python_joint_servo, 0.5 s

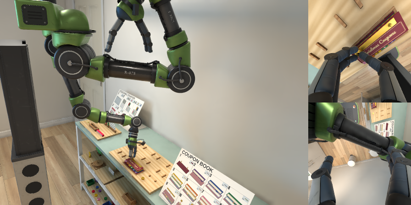R joints 29 78 129 20 115 -14, 232 -344 1628, 0 0 -100, 100 0 0, 126, tips 0 -75 146, 12 74 147, -12 74 147. L joints -17 9 69 34 -93 64, 449 53 869, 4 4 -100, -65 -76 -6, 1, tips 0 7 142, 12 -12 146, -12 -11 146. Torso joints 828. Base. Camera -65 -999 1707, 50 79 -35, 86 -51 6
right.servo_j([0.501, 1.362, 2.255, 0.349, 2.006, -0.244])
right.gripper.move(0.126)
right.move_thumb(0.000, -0.075, 0.146)
right.move_index(0.012, 0.074, 0.147)
right.move_middle(-0.012, 0.074, 0.147)
left.servo_j([-0.293, 0.156, 1.201, 0.585, -1.630, 1.112])
left.gripper.move(0.001)
left.move_thumb(0.000, 0.007, 0.142)
left.move_index(0.012, -0.012, 0.146)
left.move_middle(-0.012, -0.011, 0.146)
torso.move(0.828)
base.move(0.000, 0.000, 0.000)

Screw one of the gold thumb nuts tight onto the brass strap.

right.servo_j([0.499, 1.363, 2.252, 0.348, 2.006, -0.242])
left.servo_j([-0.412, 0.277, 1.027, 0.036, -1.946, 0.062])
left.gripper.move(0.000)
left.move_thumb(0.000, -0.004, 0.137)
left.move_index(0.012, 0.000, 0.141)
left.move_middle(-0.012, 0.002, 0.140)
